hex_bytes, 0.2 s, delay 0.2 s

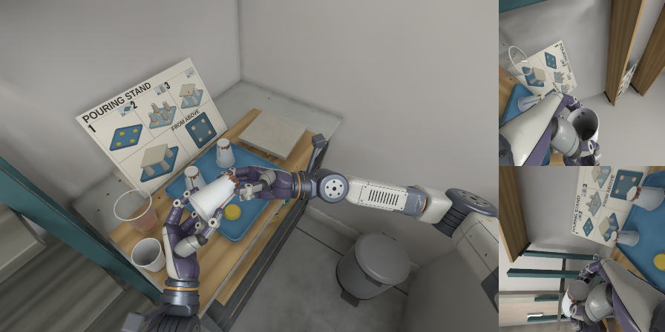R -42 393 279, -75 -37 -54, -66 39 65, 41, tips 15 17 124, 24 73 126, 6 74 126, -10 40 66, -21 39 59. L -88 390 234, 62 -39 68, 72 -7 -70, 51, tips 15 -13 125, 23 -79 126, 6 -79 125, -10 -41 59, -21 -40 53. Base. Camera 1515, -1 77 64, 100 1 0

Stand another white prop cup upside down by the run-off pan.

800800800800800800BE08008008008008008008008008008008007E48048077EA8008008008008008007F480483E80A7FB7D58078007EB804800800800800800800800800800
